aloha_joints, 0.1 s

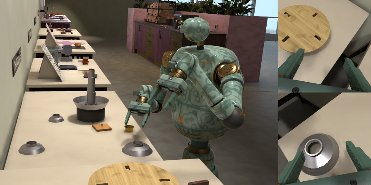R joints 12 18 -34 133 43 -87 31, 413 -36 118, 59 52 -61, 66 -75 -1, 81. L joints 58 47 -17 115 91 -134 86, 551 375 348, 69 15 -71, 21 -98 0, 78. Torso joints 344. Base. Camera 1249 1429 708, -49 -84 -24, -87 49 5
[1.017, 0.828, -0.294, 2.003, 1.584, -2.345, 1.509, 0.71, 0.205, 0.313, -0.595, 2.326, 0.746, -1.525, 0.542, 0.74, 0.344, 0.000, 0.000, 0.000]

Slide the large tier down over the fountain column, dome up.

[1.017, 0.828, -0.294, 2.003, 1.584, -2.345, 1.509, 0.71, 0.164, 0.283, -0.674, 2.247, 0.617, -1.383, 0.468, 0.74, 0.344, 0.000, 0.000, 0.000]
